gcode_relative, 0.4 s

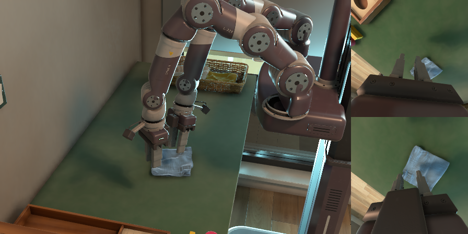R 387 149 887, 9 23 -97, 78 -62 -8, 37. L 423 300 935, 0 0 -100, 71 -70 0, 28. Base. Camera 127 1312 1744, 19 -83 -53, -97 -24 2

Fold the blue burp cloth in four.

T1 G91 G1 X20.4 Y-8.1 Z1.6 A-4.4 B-0.8 C13.3 S40.7
T2 G91 G1 X-21.2 Y25.4 Z18.7 A0.2 B0.0 C5.7 S27.7
